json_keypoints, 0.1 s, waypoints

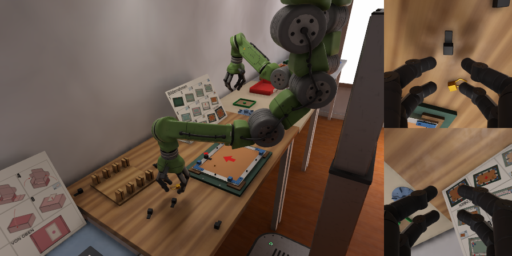R 517 -333 235, 12 -11 -99, 58 81 -1, 24, tips 18 -20 147, 18 20 147, -18 20 146, -18 -20 146. L 397 360 64, 4 -12 -99, 93 36 0, 30, tips 18 24 147, 18 -23 147, -18 -23 146, -18 23 146. Base. Camera -106 913 668, 54 -72 -44, -81 -58 -3
{"right": {"points": [502.4, -320.0, 353.7, 504.4, -350.8, 235.7, 530.2, -314.8, 235.0], "thumb": [18.2, -20.3, 146.7], "index": [18.4, 20.0, 146.9], "middle": [-18.4, 19.7, 146.5], "ring": [-18.4, -19.7, 146.4]}, "left": {"points": [392.2, 373.6, 182.8, 420.7, 368.8, 63.6, 373.9, 350.7, 63.8], "thumb": [18.0, 23.6, 146.7], "index": [18.4, -22.6, 146.9], "middle": [-18.4, -22.7, 146.4], "ring": [-18.4, 23.2, 146.4]}, "base": [0.0, 0.0, 0.000]}

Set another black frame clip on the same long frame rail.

{"right": {"points": [502.1, -320.9, 353.8, 504.0, -351.3, 235.7, 529.6, -315.4, 235.1], "thumb": [18.2, -20.8, 146.8], "index": [18.4, 20.6, 146.6], "middle": [-18.4, 19.4, 146.5], "ring": [-18.4, -19.2, 146.5]}, "left": {"points": [391.9, 373.1, 165.4, 421.0, 368.5, 46.4, 374.4, 350.2, 46.3], "thumb": [18.0, 23.9, 146.6], "index": [18.4, -22.2, 146.8], "middle": [-18.4, -22.3, 146.4], "ring": [-18.4, 23.3, 146.4]}, "base": [-0.2, 0.0, 0.000]}
